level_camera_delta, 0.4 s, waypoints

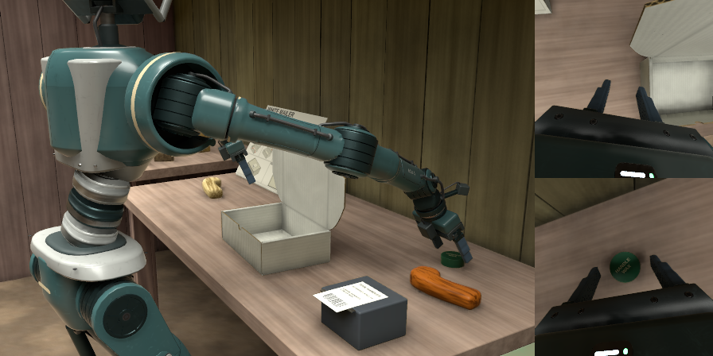R 433 506 1266, 48 85 23, 42 1 -91, 88. L -56 397 1563, 40 91 7, 15 0 -99, 46. Base. Camera 543, 0 25 97, 100 1 0

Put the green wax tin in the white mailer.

R509516504500500500500 L500500500 B500500500
